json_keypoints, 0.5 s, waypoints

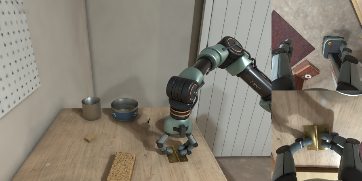R 449 -476 1, 0 0 -100, -77 64 0, 20, tips 0 -19 129, 12 18 130, -12 18 130. L 411 362 -4, 0 0 -100, 0 -100 0, 126, tips 0 75 145, 12 -74 147, -12 -74 147. Camera 900 -222 446, -66 -64 -39, -70 72 0
{"right": {"points": [449.0, -476.6, 121.2, 464.7, -488.9, 1.2, 434.2, -463.6, 1.2], "thumb": [0.0, -18.9, 129.0], "index": [11.5, 17.8, 129.8], "middle": [-11.5, 17.9, 129.9]}, "left": {"points": [411.0, 361.5, 116.2, 410.8, 288.5, -3.9, 410.8, 434.6, -3.8], "thumb": [0.0, 75.1, 145.4], "index": [11.5, -74.1, 146.5], "middle": [-11.5, -74.1, 146.5]}}

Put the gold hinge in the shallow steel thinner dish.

{"right": {"points": [448.3, -476.2, 119.0, 460.9, -485.9, -1.0, 436.5, -465.6, -1.0], "thumb": [0.0, -15.4, 129.8], "index": [11.5, 14.1, 130.7], "middle": [-11.5, 14.2, 130.8]}, "left": {"points": [411.1, 361.6, 115.8, 410.9, 288.6, -4.2, 410.9, 434.7, -4.1]}}
